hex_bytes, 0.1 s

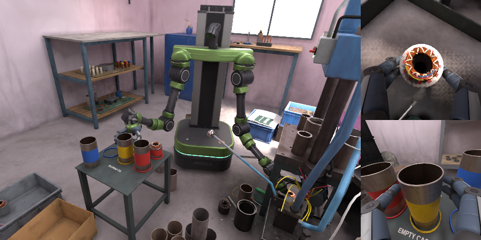R -267 603 926, -17 19 -97, -98 0 18, 85, tips 0 -52 146, 12 51 147, -12 50 147. L 779 1071 1026, 62 79 0, 0 0 -100, 61, tips 0 40 145, 12 -37 147, -12 -39 146. Base. Camera 1119, 2 45 89, 100 -4 0

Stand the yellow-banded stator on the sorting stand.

8057FD7CB80080080050D8007DF80080081980680081F80180D7FA7EA800800800A10800800800800800800800800800800800800
